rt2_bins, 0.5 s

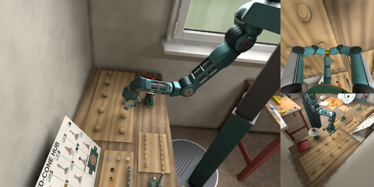R 441 315 93, 1 0 -100, -98 19 -1, 13, tips 0 -14 136, 13 8 137, -13 8 137. Base. Camera -72 928 914, 44 -61 -66, -75 -65 11

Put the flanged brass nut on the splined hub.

0 128 128 128 128 128 128 255 128 128 128 128 128 128 128 128 128 77 128 128
